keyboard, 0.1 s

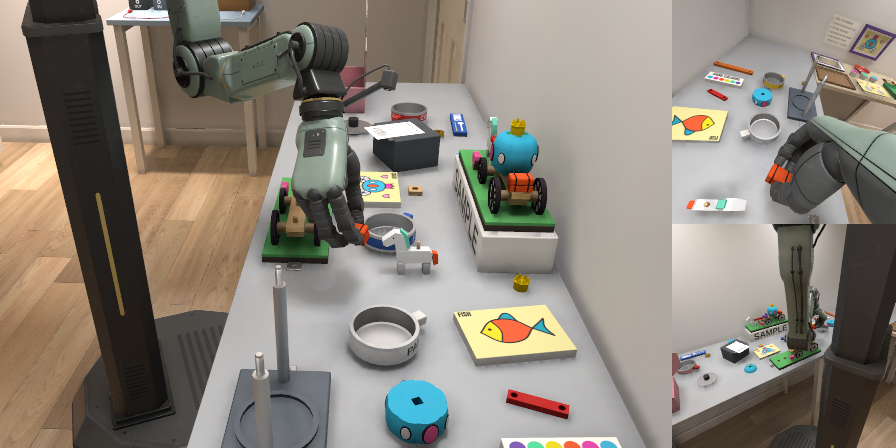R 27 450 791, 32 94 11, -32 21 -92, 21, tips 19 35 148, 31 76 150, 8 75 150, -13 50 69. Base. Camera 558, 0 49 87, 100 0 0

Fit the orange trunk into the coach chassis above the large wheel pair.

> a18 r5 w15 q3 x15
